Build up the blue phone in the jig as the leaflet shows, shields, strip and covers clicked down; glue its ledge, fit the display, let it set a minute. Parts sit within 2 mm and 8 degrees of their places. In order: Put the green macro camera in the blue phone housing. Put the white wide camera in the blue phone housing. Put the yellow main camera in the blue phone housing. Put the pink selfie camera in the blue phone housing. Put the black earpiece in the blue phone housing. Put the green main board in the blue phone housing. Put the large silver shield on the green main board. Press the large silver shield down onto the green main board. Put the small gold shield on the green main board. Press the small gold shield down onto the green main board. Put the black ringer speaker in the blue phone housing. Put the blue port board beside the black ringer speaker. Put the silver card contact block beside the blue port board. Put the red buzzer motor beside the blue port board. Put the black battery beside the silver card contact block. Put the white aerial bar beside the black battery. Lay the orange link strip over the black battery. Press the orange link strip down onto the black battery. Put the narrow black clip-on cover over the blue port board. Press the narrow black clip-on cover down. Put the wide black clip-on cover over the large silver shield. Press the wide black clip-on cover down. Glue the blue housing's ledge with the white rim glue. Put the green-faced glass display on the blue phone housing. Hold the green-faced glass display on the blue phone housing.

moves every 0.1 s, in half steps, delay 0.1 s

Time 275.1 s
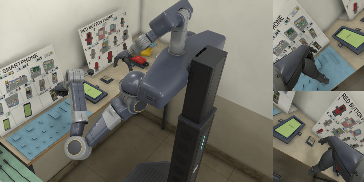C540 R491740583500600500421500561096t515488623i524605625m507606626r490540567l478539560e564679626 L425741519500600500567500426072t515512623i515394624m506457574r490460566l478460559e450731433

hold
hold
hold
hold
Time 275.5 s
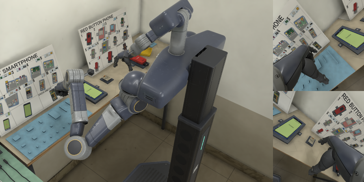C540 R491740583500600500421500561096t515488623i524605625m507606626r490540567l478539560e564679626 L425741519500600500567500426072t515512623i515394624m506457574r490460566l478460559e450731433

hold
hold
hold
hold
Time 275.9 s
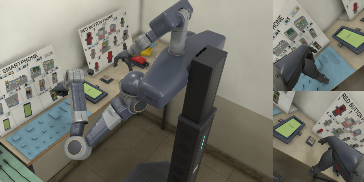C540 R491740583500600500421500561096t515488623i524605625m507606626r490540567l478539560e564679626 L425741519500600500567500426072t515512623i515394624m506457574r490460566l478460559e450731433

hold
hold
hold
hold
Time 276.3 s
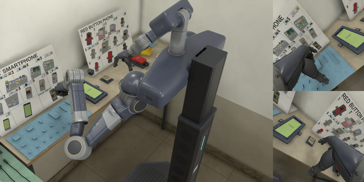C540 R491740583500600500421500561096t515488623i524605625m507606626r490540567l478539560e564679626 L425741519500600500567500426072t515512623i515394624m506457574r490460566l478460559e450731433

hold
hold
hold
hold
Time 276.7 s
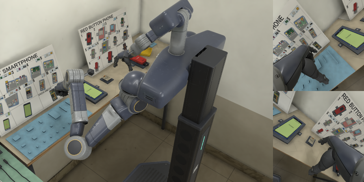C540 R491740583500600500421500561096t515488623i524605625m507606626r490540567l478539560e564679626 L425741519500600500567500426072t515512623i515394624m506457574r490460566l478460559e450731433

hold
hold
hold
hold
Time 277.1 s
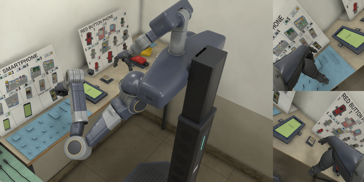C540 R491740583500600500421500561096t515488623i524605625m507606626r490540567l478539560e564679626 L425741519500600500567500426072t515512623i515394624m506457574r490460566l478460559e450731433

hold
hold
hold
hold
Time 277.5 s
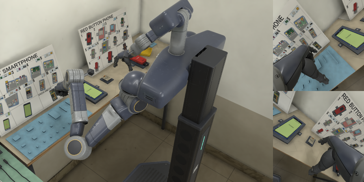C540 R491740583500600500421500561096t515488623i524605625m507606626r490540567l478539560e564679626 L425741519500600500567500426072t515512623i515394624m506457574r490460566l478460559e450731433

hold
hold
hold
hold
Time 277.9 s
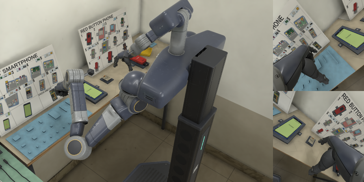C540 R491740583500600500421500561096t515488623i524605625m507606626r490540567l478539560e564679626 L425741519500600500567500426072t515512623i515394624m506457574r490460566l478460559e450731433

hold
hold
hold
hold
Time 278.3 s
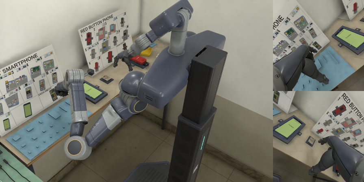C540 R491740583500600500421500561096t515488623i524605625m507606626r490540567l478539560e564679626 L425741519500600500567500426072t515512623i515394624m506457574r490460566l478460559e450731433

hold
hold
hold
hold
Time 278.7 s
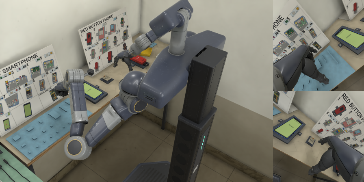C540 R491740583500600500421500561096t515488623i524605625m507606626r490540567l478539560e564679626 L425741519500600500567500426072t515512623i515394624m506457574r490460566l478460559e450731433

hold
hold
hold
hold
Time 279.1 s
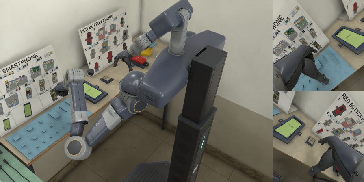C540 R491740583500600500421500561096t515488623i524605625m507606626r490540567l478539560e564679626 L425741519500600500567500426072t515512623i515394624m506457574r490460566l478460559e450731433

hold
hold
hold
hold
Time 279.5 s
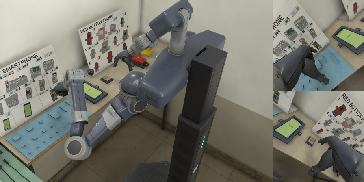C540 R491740583500600500421500561096t515488623i524605625m507606626r490540567l478539560e564679626 L425741519500600500567500426072t515512623i515394624m506457574r490460566l478460559e450731433

hold
hold
hold
hold
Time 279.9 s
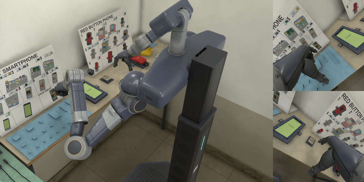C540 R491740583500600500421500561096t515488623i524605625m507606626r490540567l478539560e564679626 L425741519500600500567500426072t515512623i515394624m506457574r490460566l478460559e450731433

hold
hold
hold
hold
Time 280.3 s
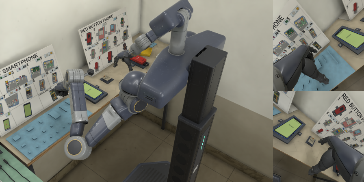C540 R491740583500600500421500561096t515488623i524605625m507606626r490540567l478539560e564679626 L425741519500600500567500426072t515512623i515394624m506457574r490460566l478460559e450731433

hold
hold
hold
hold
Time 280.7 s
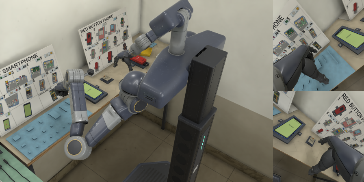C540 R491740583500600500421500561096t515488623i524605625m507606626r490540567l478539560e564679626 L425741519500600500567500426072t515512623i515394624m506457574r490460566l478460559e450731433

hold
hold
hold
hold
